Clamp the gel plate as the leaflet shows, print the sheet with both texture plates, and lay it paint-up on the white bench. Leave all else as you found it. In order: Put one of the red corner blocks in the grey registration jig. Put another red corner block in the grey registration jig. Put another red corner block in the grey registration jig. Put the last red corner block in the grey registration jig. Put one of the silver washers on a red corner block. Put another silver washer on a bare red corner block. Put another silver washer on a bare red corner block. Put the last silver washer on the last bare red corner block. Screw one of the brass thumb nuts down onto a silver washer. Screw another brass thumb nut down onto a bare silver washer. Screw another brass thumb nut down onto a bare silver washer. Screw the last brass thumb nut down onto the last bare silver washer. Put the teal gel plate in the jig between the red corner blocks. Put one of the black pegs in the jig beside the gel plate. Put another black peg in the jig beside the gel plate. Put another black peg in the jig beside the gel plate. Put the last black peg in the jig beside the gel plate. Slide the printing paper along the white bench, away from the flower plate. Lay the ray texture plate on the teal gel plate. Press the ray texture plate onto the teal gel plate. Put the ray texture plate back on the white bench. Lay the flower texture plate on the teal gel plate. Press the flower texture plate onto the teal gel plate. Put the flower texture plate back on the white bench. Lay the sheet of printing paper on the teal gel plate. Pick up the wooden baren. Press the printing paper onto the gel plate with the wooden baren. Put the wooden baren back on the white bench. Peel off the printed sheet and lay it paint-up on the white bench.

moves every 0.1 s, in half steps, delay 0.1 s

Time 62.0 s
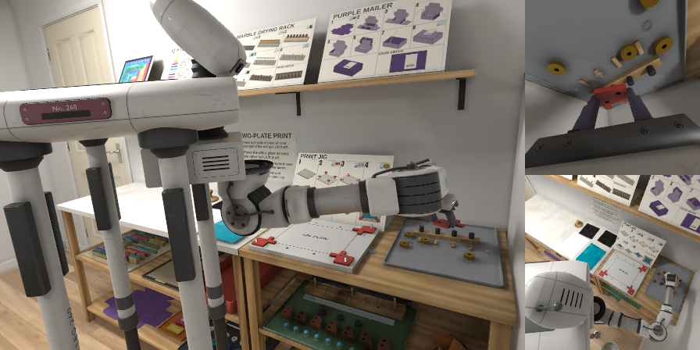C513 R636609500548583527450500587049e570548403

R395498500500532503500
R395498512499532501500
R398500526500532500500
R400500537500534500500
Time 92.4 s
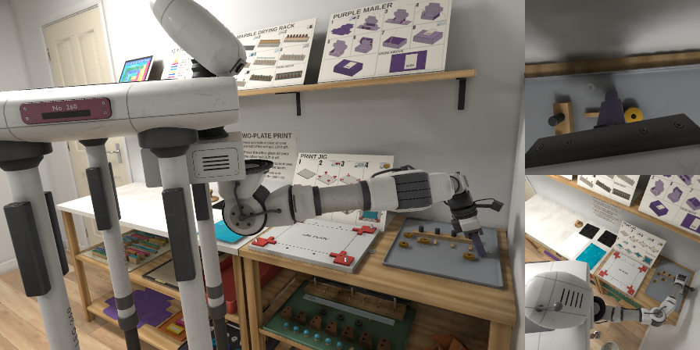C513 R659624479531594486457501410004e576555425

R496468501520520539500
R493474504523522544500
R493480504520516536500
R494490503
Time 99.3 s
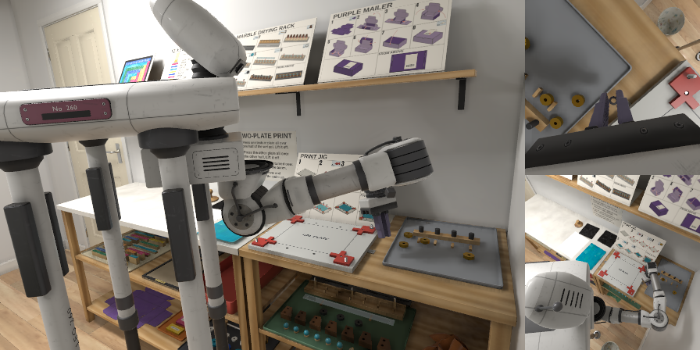C513 R580614494510596474406501466014e572537421

R386500529499532501500
R386500531500532503500
R386500531501532501500
R388500533501530501500
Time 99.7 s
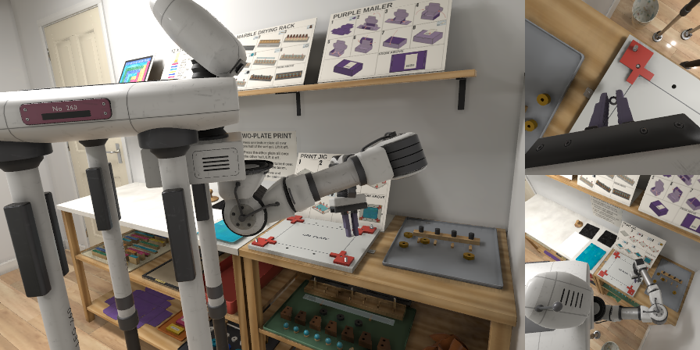C513 R556614500504596473401500489014e573535430

R388498533501530501500
R388498533499532501500
R388500533499532501500
R389500531501530501500
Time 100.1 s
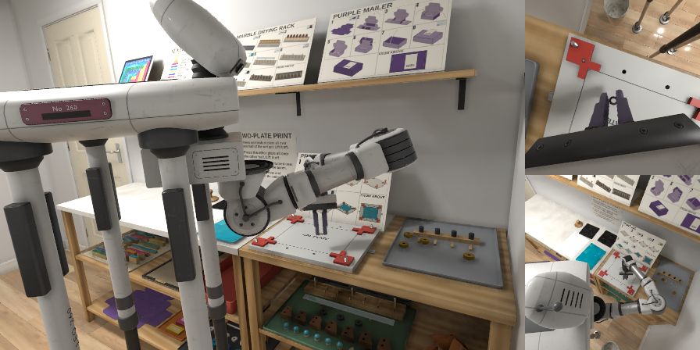C513 R532614507497596472401500512014e572534445

R389500531501530501500
R389500531500532500500
R388500533500532500500
R389502531501530501500
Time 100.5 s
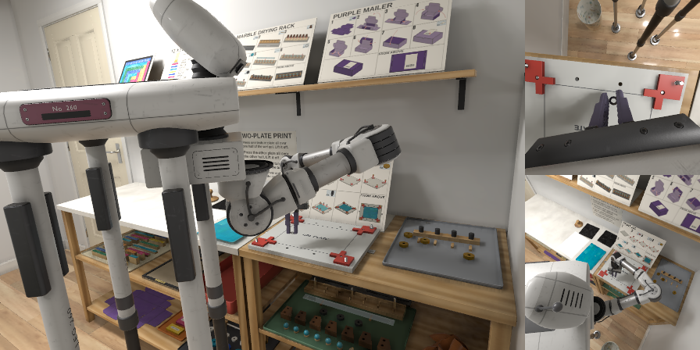C513 R508614514491596474406501534014e568533461

R389504531501530501500
R402512527500522503500
R422520519500510503500
R452520510
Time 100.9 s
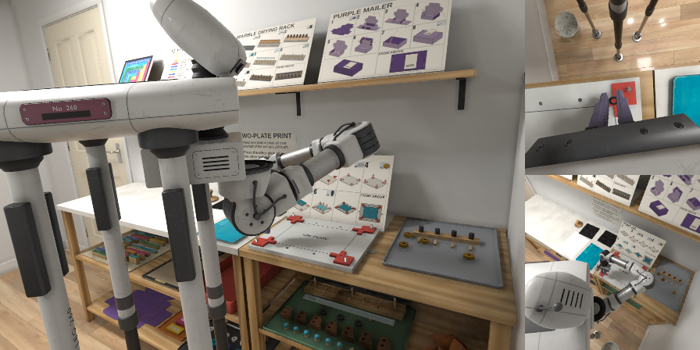C513 R489615519487596476412500548014e561534477

R480510505
hold
hold
hold
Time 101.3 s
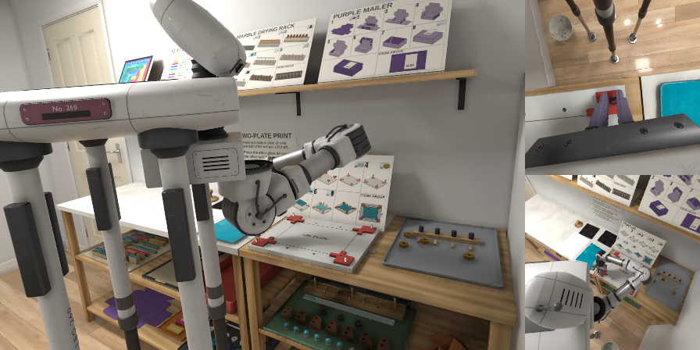C513 R485617520486596476412500548014e560535480

hold
hold
R500504500
R503510500
hold
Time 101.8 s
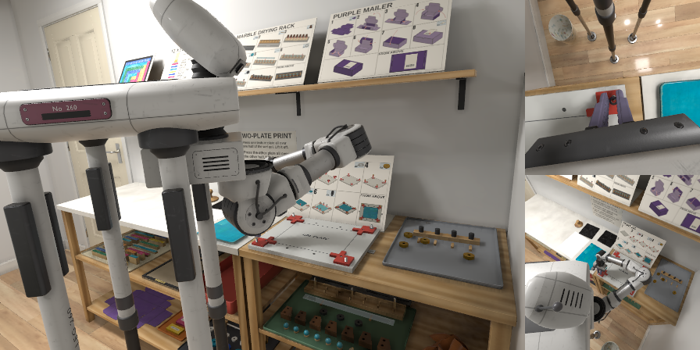C513 R485619520486596476412500548014e560535480

hold
hold
R499506499
R499512499
R499518499
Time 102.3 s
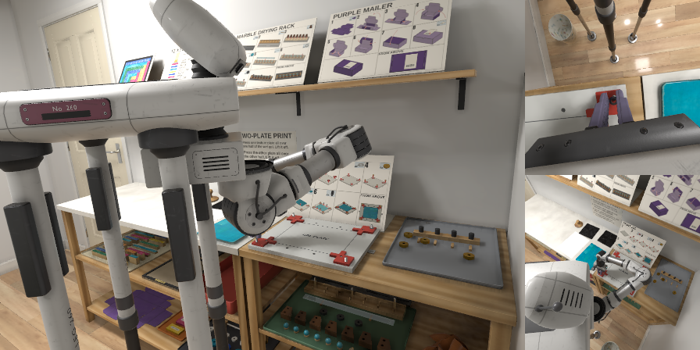C513 R485620520486596476412500548014e560536480

R500520500
R500514500
hold
hold
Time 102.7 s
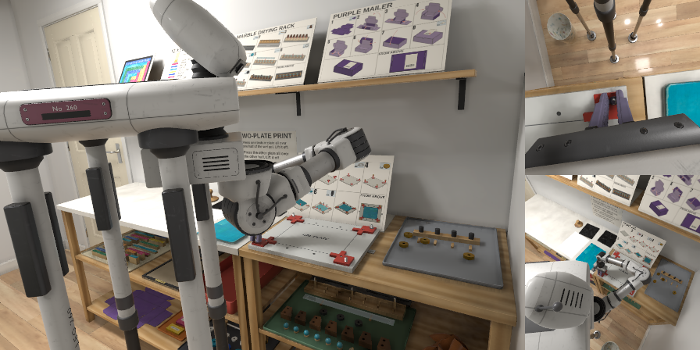C513 R485623520486596476412500548014e560537481

R500500500500500500511
hold
hold
hold
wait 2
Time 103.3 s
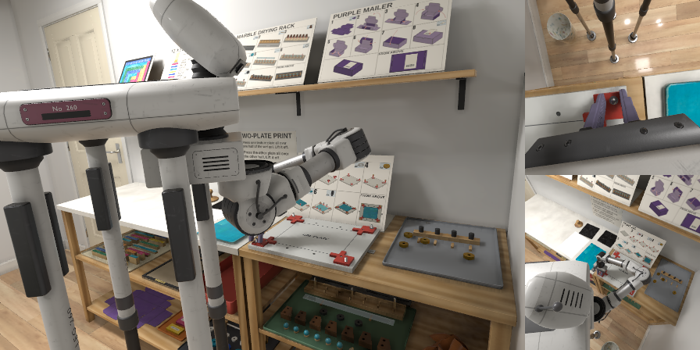C513 R485623520486596476412500548025e560537481

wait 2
R500482500
R506462500500502500503
R534448501e515482464
R565448499e534510443
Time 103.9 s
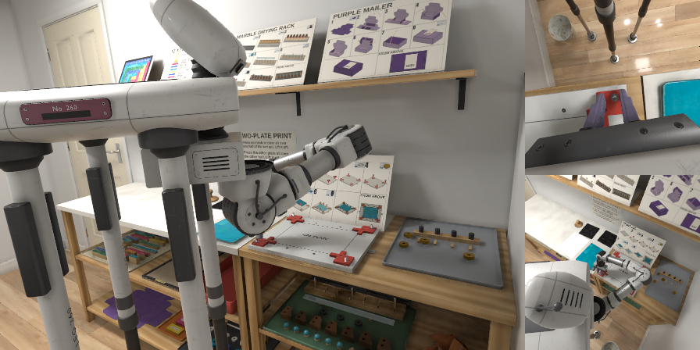C513 R487616520486596476413500549025e562534477

R591466494e541520427
R602488488e537514420
R608498485e530510421
R609498484
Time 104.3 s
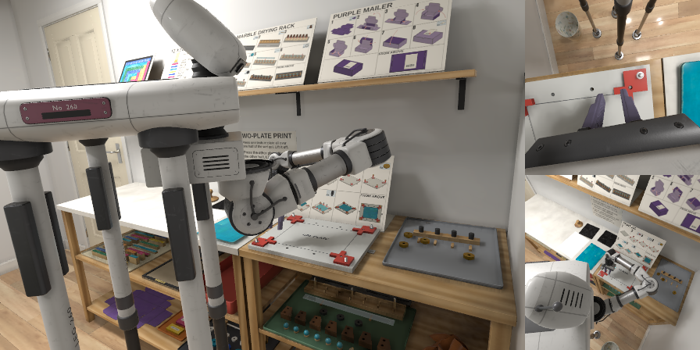C513 R511611517486596476413499549028e570537460

R609498484
R608500485
R608500485500500497500
R608500485
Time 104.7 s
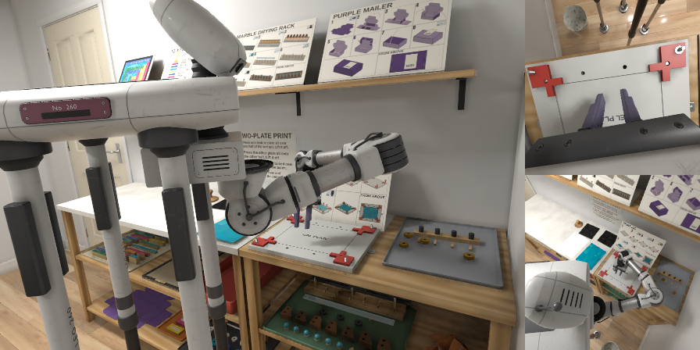C513 R534611514486596476413499549028e573538446

R608500485
R609500484
R609500484
R608500485
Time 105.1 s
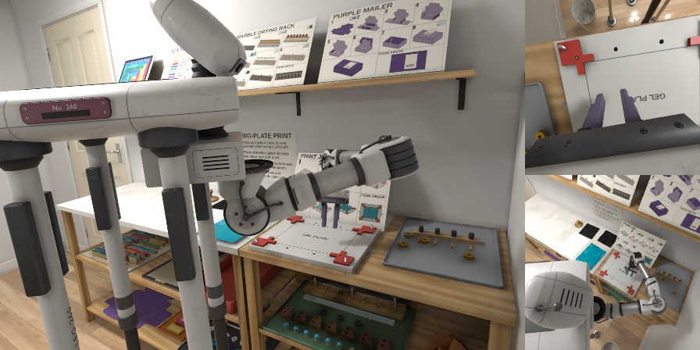C513 R558611511486596476413499549028e574540436

R608500485
R608500485e499498490
R606500484499500499500e499496496
R608498485
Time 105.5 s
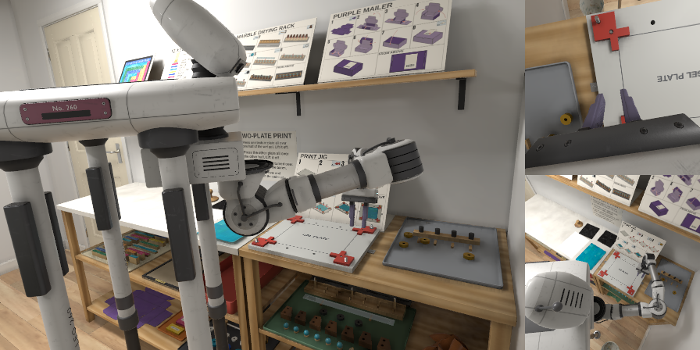C513 R581610508486596476413500549028e574540433

R609500490
R609502495
R606504504
R606506515503500497500
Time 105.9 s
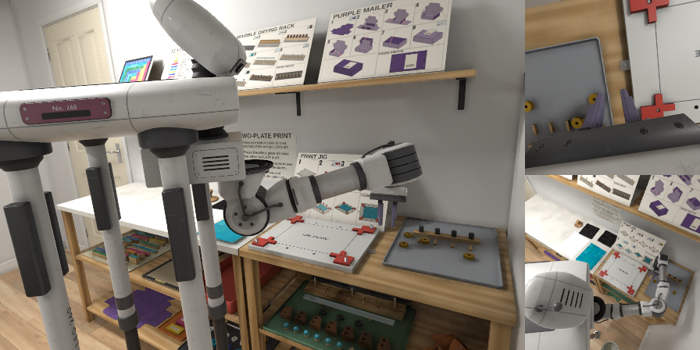C513 R602611507486596476413500549028e575544438

R607510534520500486500
R606512550540502475500e506530494
R602510566550504469500e506532480
R596512580554506467500e506536483
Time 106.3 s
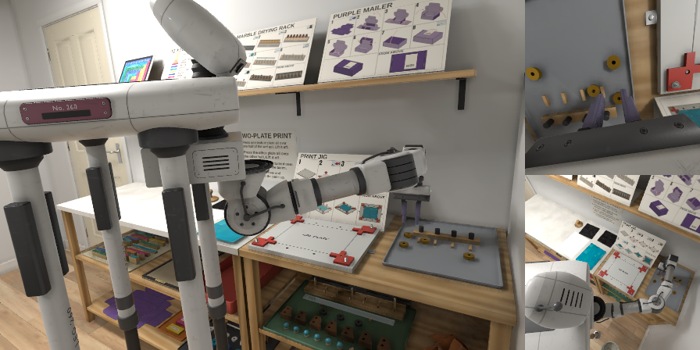C513 R627613518503600504414500551028e576550440

R589512590554504467500
R584512594553504466500
R580512595552506467500
R573516591549504470500
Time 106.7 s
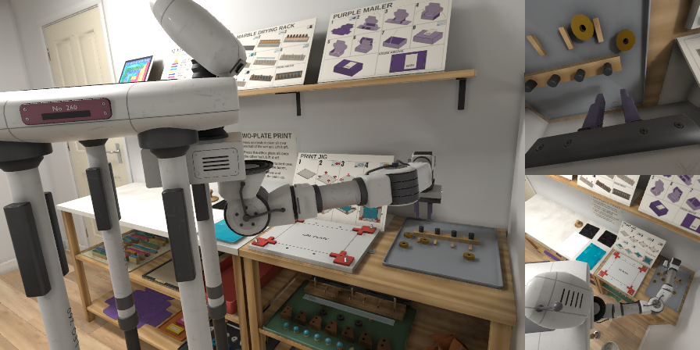C513 R645616537525589539416500554028e577559441

R558528578532502481500
R540538562
R520528539
hold
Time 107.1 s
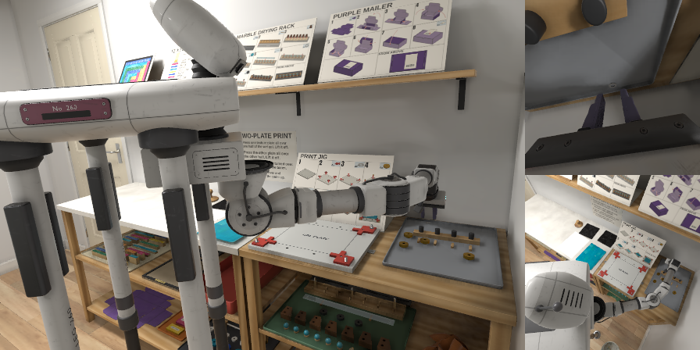C513 R652622547530583546416500554028e576567451

hold
hold
hold
hold
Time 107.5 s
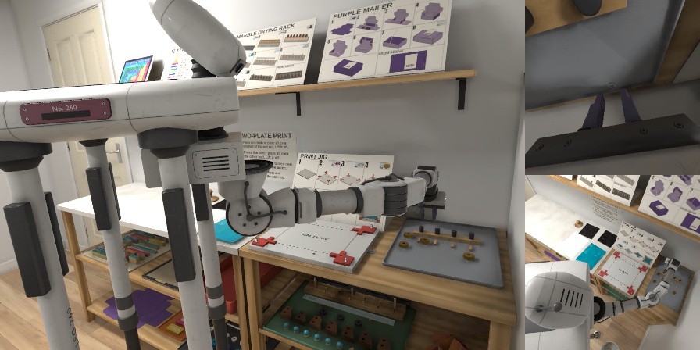C513 R652621548530583547416500554028e576567451

hold
R505514511
R509528521
R507530519
R503520506
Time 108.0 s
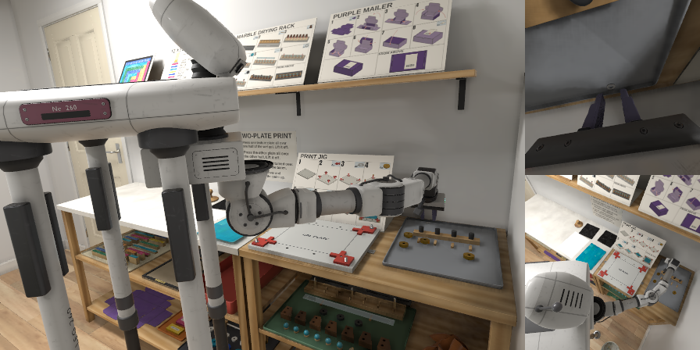C513 R653625550530583547416500554028e574570457

R501510499
hold
hold
hold
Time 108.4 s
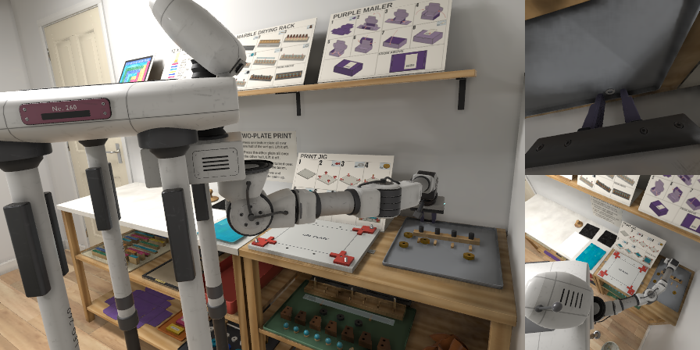C513 R653627551530583547416500554028e574570457

R500504500
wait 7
R501504499
R501502499500500500484
hold
hold
hold
R501502499
hold
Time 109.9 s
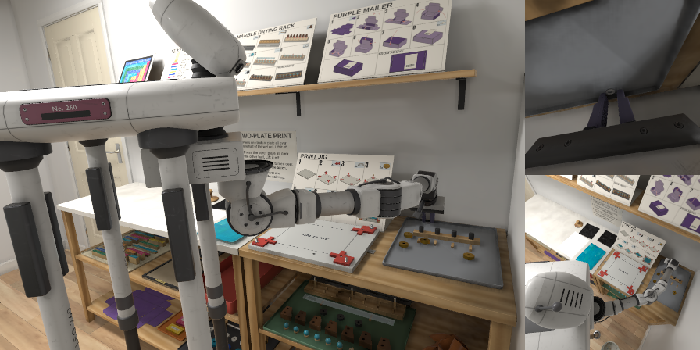C513 R653627550530583547416500554014e574570457

hold
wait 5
R487498490
R472494480
R460494472
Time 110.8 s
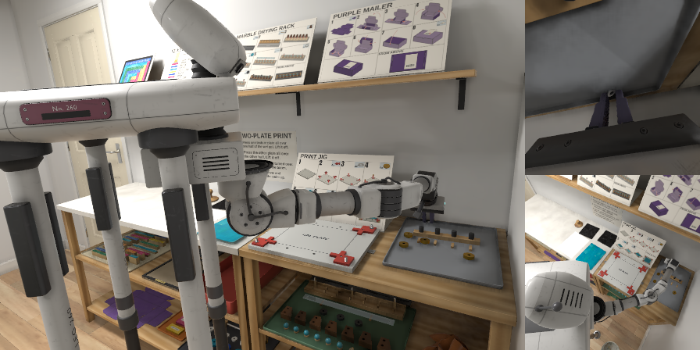C513 R651626548531583547416500554012e576569451

R454496472
R469500482
hold
hold
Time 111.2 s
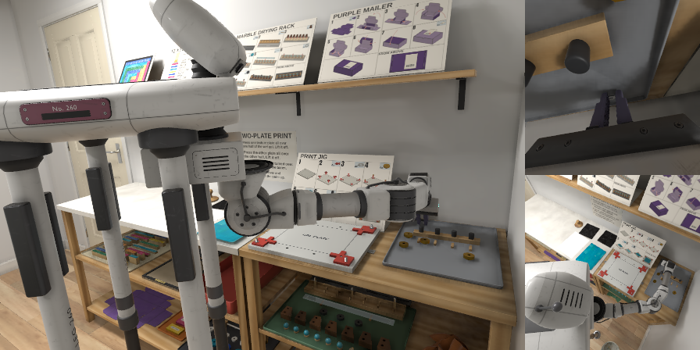C513 R645626544531583547416500554012e577567442

R506496506494500503516
R511490512488502508500
R515492519481502512500
R518500522478502515500
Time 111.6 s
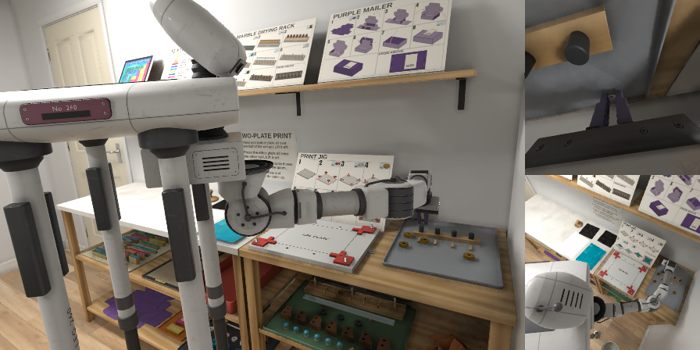C513 R647625546527588540416500555018e576566452

R510502516486502511500
R501502504493502504500
hold
R500500500
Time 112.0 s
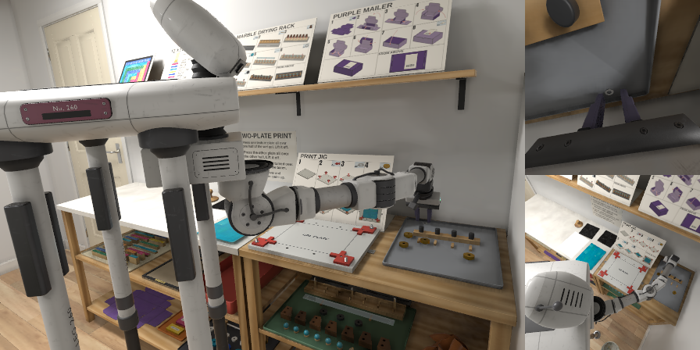C513 R648625548523591534417500556028e573566463

hold
hold
hold
hold
hold
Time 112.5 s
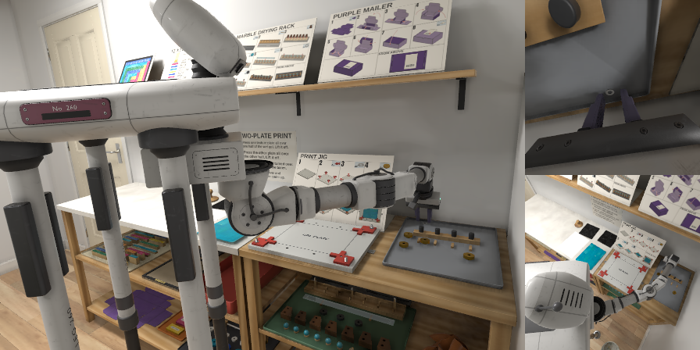C513 R648625548523591534417500556028e573566463

R501500499
hold
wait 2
R500510500
R497518500
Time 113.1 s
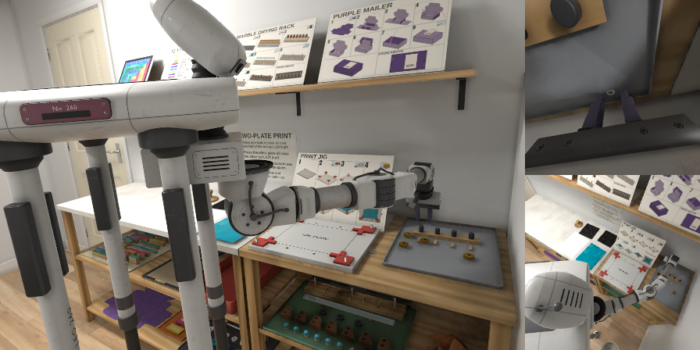C513 R648626548523591534417500556028e573566463

R497516500
hold
hold
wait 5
R507500504501500499500
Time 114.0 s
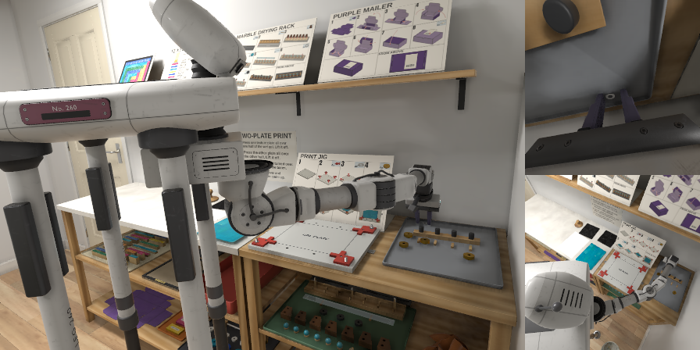C513 R648627548523591534417500556028e573567463

R514496509506500497500
R513500510
R508504506
R503504503501500499500
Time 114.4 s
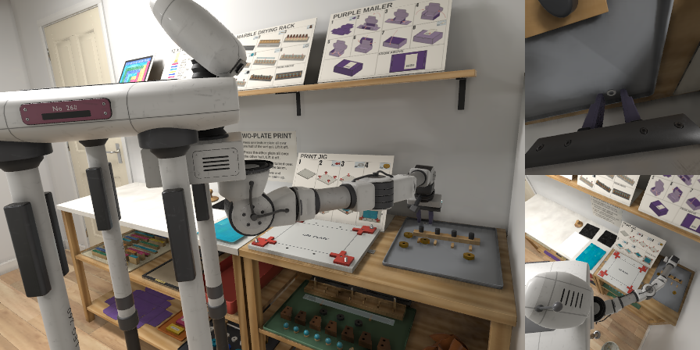C513 R650627550524590536417500556028e572568465

hold
hold
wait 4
R501504501
R503504503500500500484
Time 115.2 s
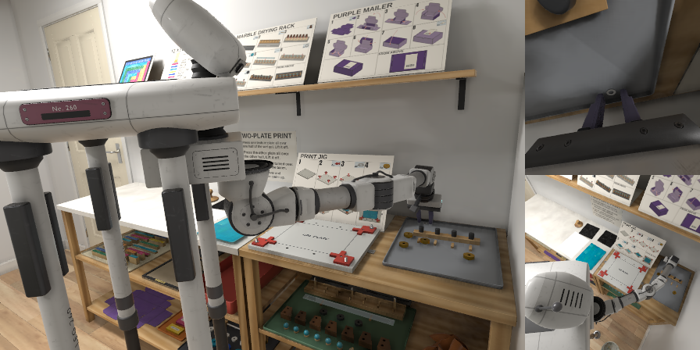C513 R650627550524590536417500556028e572568465

hold
hold
hold
hold
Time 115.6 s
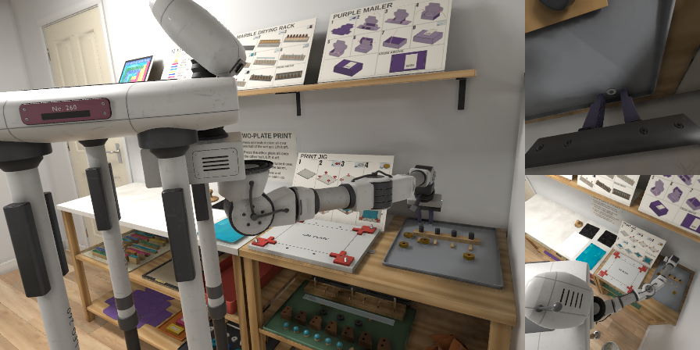C513 R651627550524590537417500556014e572568465

hold
hold
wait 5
R499488499
R495472491
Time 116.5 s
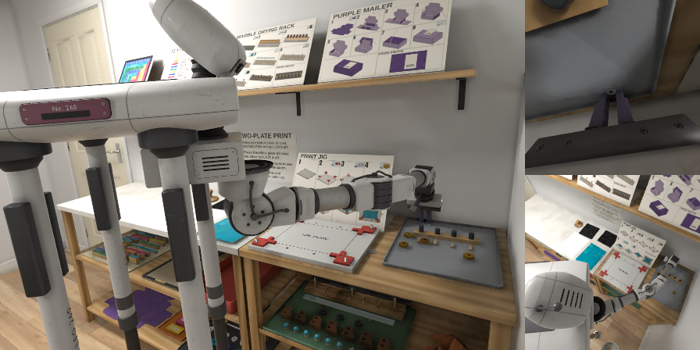C513 R650626550524590536417500556014e572568465

R485452476
R470446457500498500500
R456452440500492500500
R442466428501484501500
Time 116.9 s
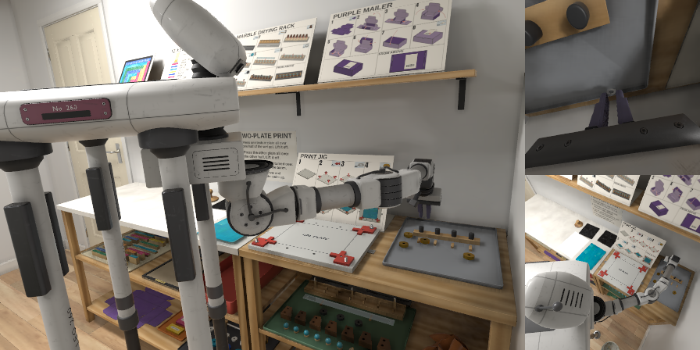C513 R644616542524590537416501554014e576560448

R434480419501474501500
R427490415501466501500
R423496413500464503500
R423498413499464501500
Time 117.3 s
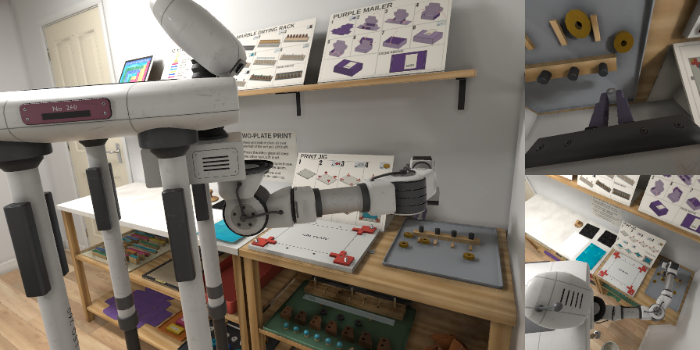C513 R629614524516590541406500535014e576558421

R421498418500462500500
R416498420501462501500
R410500426500460503500
R405500430499458501500
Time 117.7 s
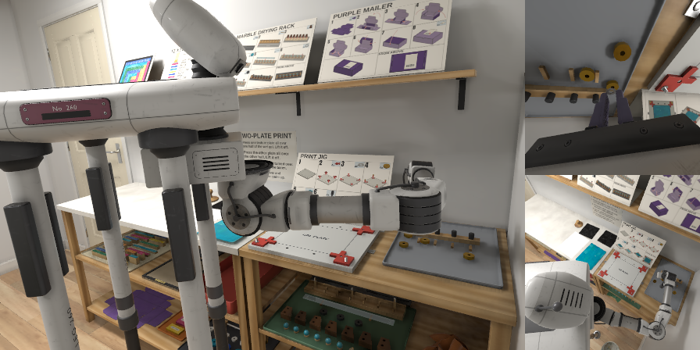C513 R612614507504590544400501508014e570560400

R401500437499452501500
R397498441500448503500
R391498447500446503500
R389500451500446500500
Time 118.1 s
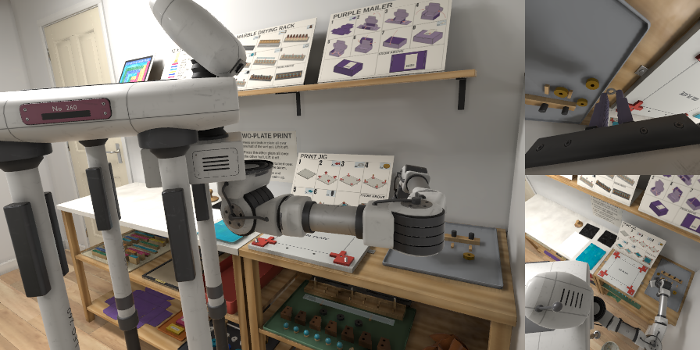C513 R593614495490590543403501477014e562563386

R389500454500446500500
R389500456500446503500
R388502455500446503500
R394506455499450501500
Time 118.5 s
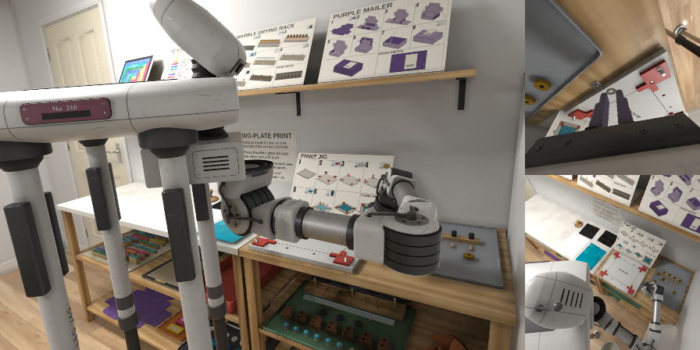C513 R569614486475590536419501442014e556565377

R413514458499468501500
R437522466
R467516479
hold
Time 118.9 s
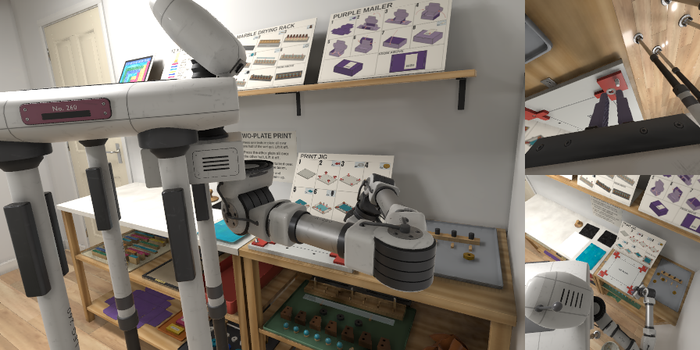C513 R553617477468590530431500428014e550567371

hold
R500500500
hold
hold
hold
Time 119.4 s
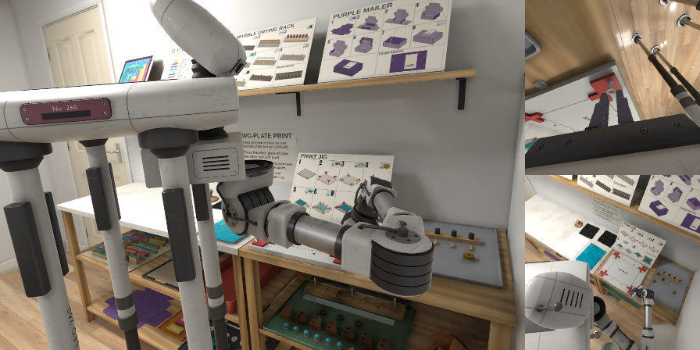C513 R553617477468590530431500428014e550567371

R499504501
R497508500
hold
R500502500
hold
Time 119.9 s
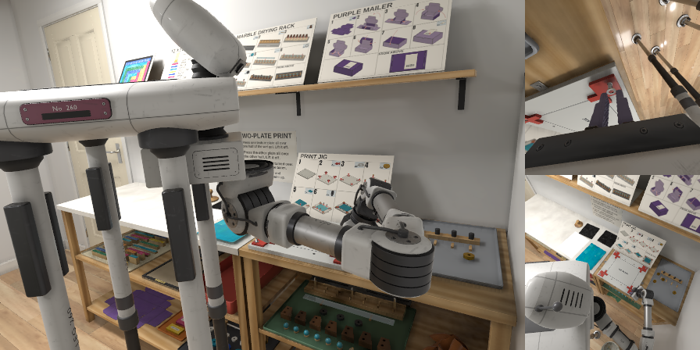C513 R552619477468590530431500428014e550568371

hold
R499506501
R499512501
R499518501
R500520500
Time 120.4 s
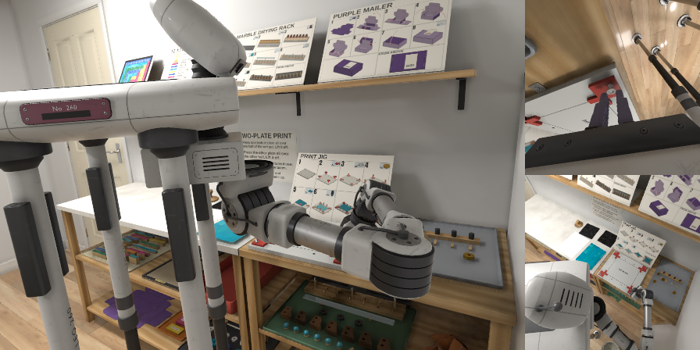C513 R552621477468590530431500428014e550569371

R500514500
hold
hold
R500500500500500500511
hold
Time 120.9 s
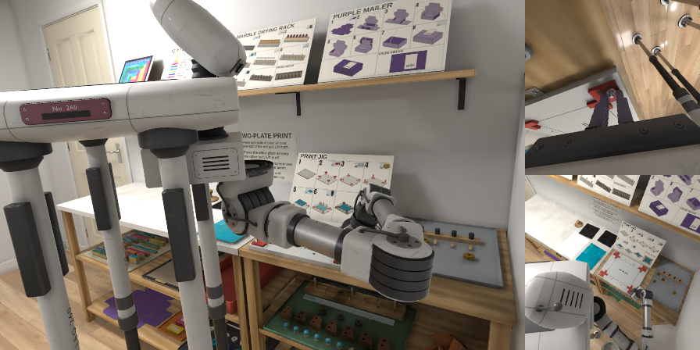C513 R552623477468590530431500428014e550570371

hold
hold
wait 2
R500482500
R504464502499500499519
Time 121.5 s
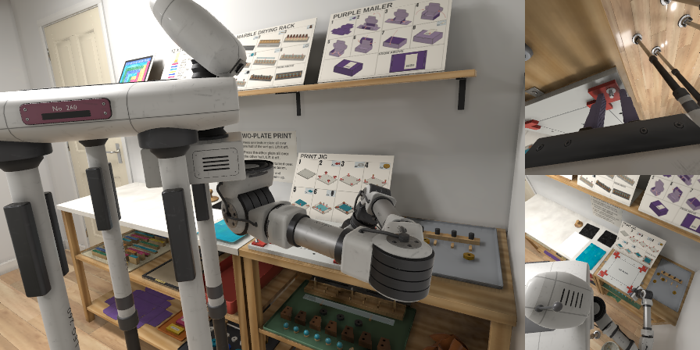C513 R552622477468590530431500428025e550569371

R531460512494500494500
R562468527492500491500
R584482536488500487500
R595496542485500484500
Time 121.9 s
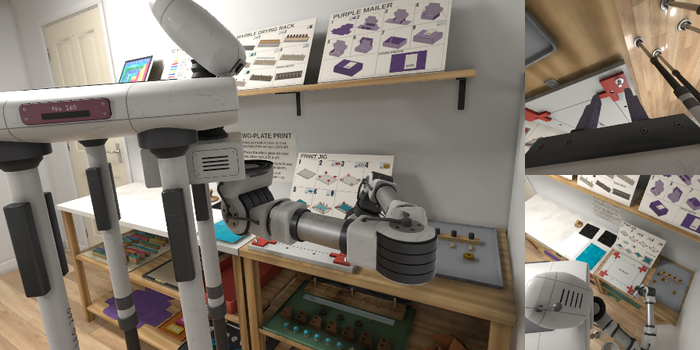C513 R563614482474593525431500428044e558562379

R599502543483500483500
R601504545483500483500
R601504545483500483500
R599502543483500483500
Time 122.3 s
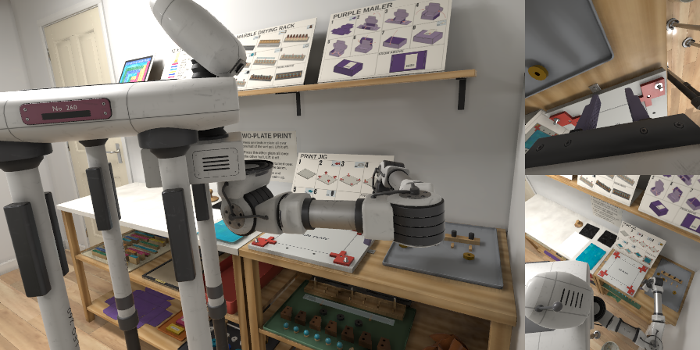C513 R585615492485598513431499427044e568555397

R601502542485500481500
R600506540485502481500
R587516536486502486500
R566526528489500488500
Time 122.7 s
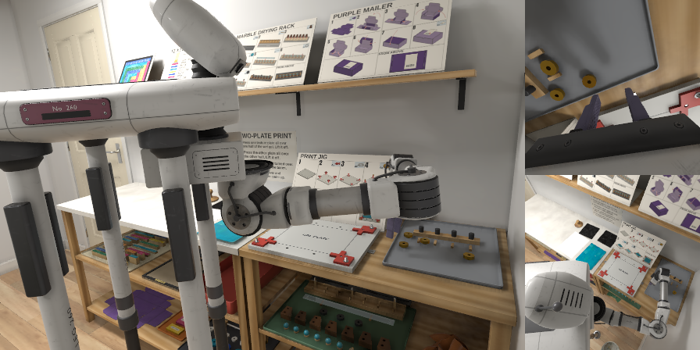C513 R603615500496600503431499428044e574552415

R539522515
R515508505499500496500
hold
hold
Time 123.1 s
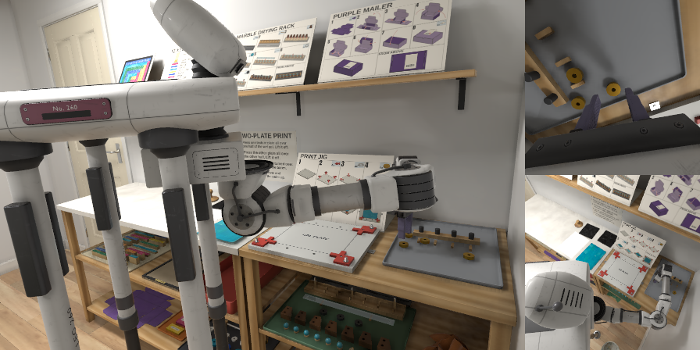C513 R610618503500600500431500428044e575552420

R499502499
hold
hold
hold
R496524501
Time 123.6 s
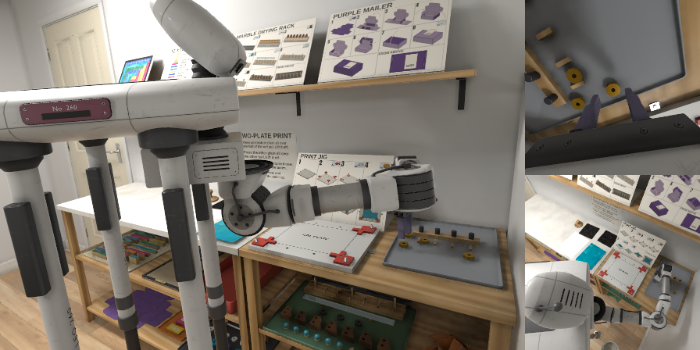C513 R610618503500600500431500428044e575552419

R494548503
R496550501
R499536501
R500520500
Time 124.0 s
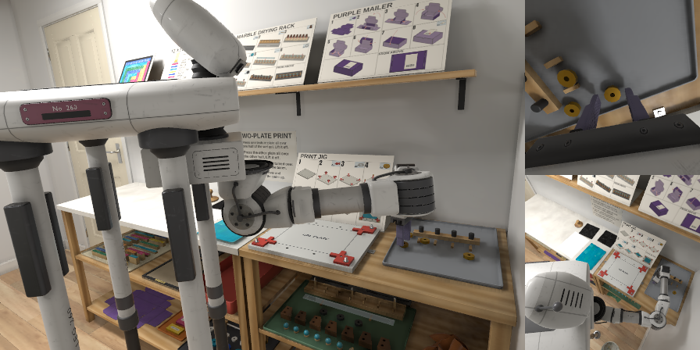C513 R609627503500600500431500428044e576557420

R500506500
hold
R500500500500500500460
R500500500500500500460
R500500500500500500460
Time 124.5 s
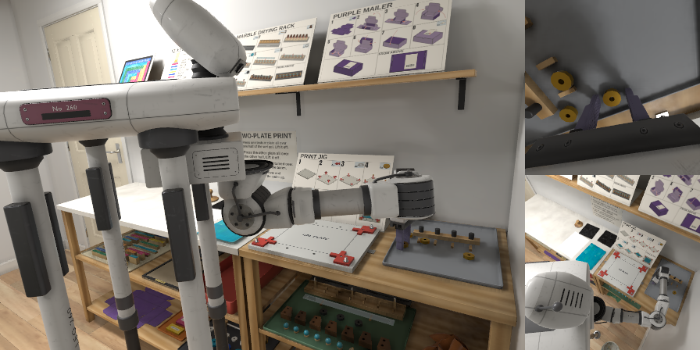C513 R609628503500600500431500428044e576557420

hold
R500500500500500500470
R500500500
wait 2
R493458507
